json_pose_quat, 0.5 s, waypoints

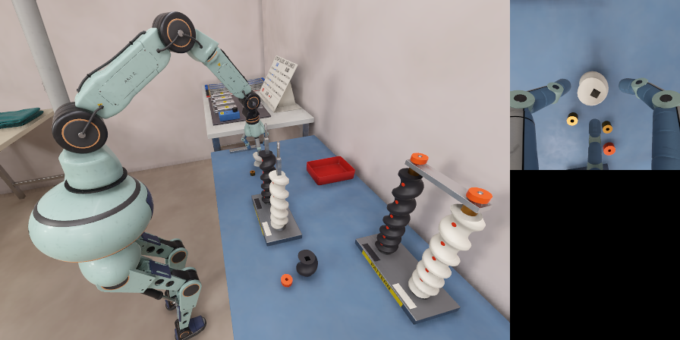R 574 58 94, 16 12 -98, 61 -79 0, 70, tips 0 -43 147, 38 21 147, -37 21 146. Base. Camera 78 -774 619, 41 72 -56, 84 -53 -7
{"arm": {"position": [0.574, 0.058, 0.094], "rotation": [0.031, -0.942, -0.319, -0.097], "gripper": 0.070, "thumb": [0.000, -0.043, 0.147], "index": [0.038, 0.021, 0.147], "middle": [-0.037, 0.021, 0.146]}, "base": [0.000, 0.000, 0.000]}

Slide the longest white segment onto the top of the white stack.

{"arm": {"position": [0.578, 0.054, 0.057], "rotation": [0.034, -0.935, -0.340, -0.096]}}
